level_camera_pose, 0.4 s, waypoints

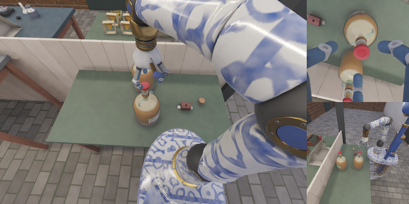R -19 382 325, 1 100 1, -98 1 19, 71, tips 0 -43 146, 38 22 146, -38 22 146. Base. Camera 1519, 0 87 50, 100 0 0
R495596331501600501402501519071t500500500i500500500m500500500 B500500500

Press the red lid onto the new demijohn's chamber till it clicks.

done
